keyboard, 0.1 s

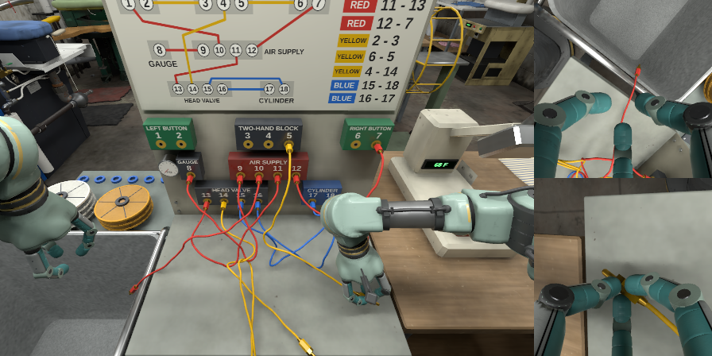R 227 588 278, 34 92 -21, -80 39 46, 7, tips 0 -11 145, 11 5 145, -11 5 145. L -357 407 263, -13 99 5, -93 -14 34, 26, tips 0 21 146, 18 -10 146, -18 -11 146. Base. Head 0 40. Camera 1535, 0 65 76, 100 0 0

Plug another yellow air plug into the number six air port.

R> a1 r29 w7 i1 q8 j2 x7
